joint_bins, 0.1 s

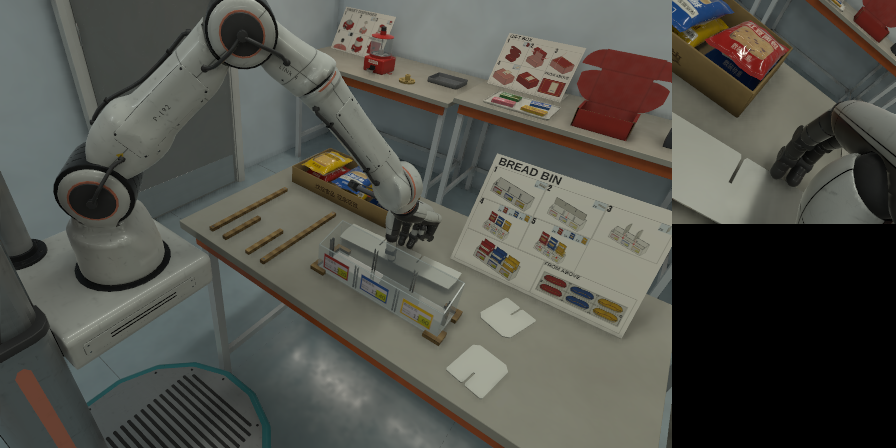R joints 41 38 102 60 30 -107, 604 -334 38, 0 1 -100, 100 -1 0, 54, tips 20 27 177, 34 100 178, 10 104 178, -14 59 80, -31 59 73. Torso joints 544. Base. Camera -212 -675 723, 67 45 -59, 60 -80 7

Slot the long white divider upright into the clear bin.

124 122 128 117 136 130 74 128 128 128 128 128 128 128 128 128 128 128 128 128 128 128 128 128 128 128
